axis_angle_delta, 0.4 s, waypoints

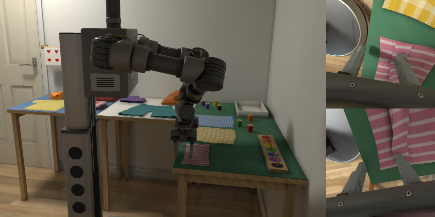R 361 -82 791, 0 0 -100, 99 -15 0, 56. L 383 111 789, 1 0 -100, 99 -15 1, 56. Base. Camera 315 -1356 1332, -3 97 -25, 100 4 1

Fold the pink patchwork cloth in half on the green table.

right position: 6.1 -0.7 0.5; rotation: -0.05 0.17 -0.98 0.2; gripper: 5.3
left position: 6.6 -1.3 0.5; rotation: 0.34 0.69 0.64 0.2; gripper: 5.1
base: 0.0 0.0 0.0
